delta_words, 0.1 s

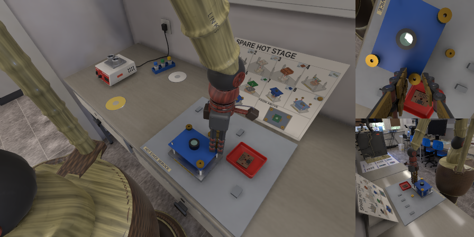R 83 503 342, 0 100 0, 31 0 95, 31. Base. Camera 615, -8 73 68, 99 10 0

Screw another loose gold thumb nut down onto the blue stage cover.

R down 1 away 1 cw 1 close 11 B500500500
